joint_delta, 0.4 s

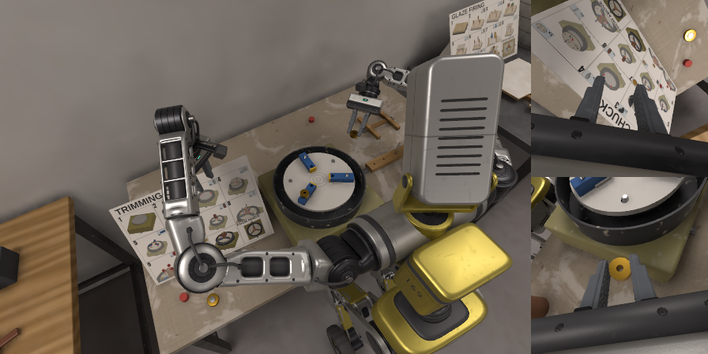R joints 88 42 -79 81 -44 94 -81, 430 -117 173, -44 62 -65, 82 58 0, 25. L joints 156 63 -128 85 -65 115 -125, 372 417 322, 0 0 -100, -60 80 0, 37. Torso joints 236. Base. Camera -108 385 895, 57 -16 -80, -42 -90 -12

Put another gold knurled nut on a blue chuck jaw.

R539325498476538623430475 L502502496503500498501500 T502
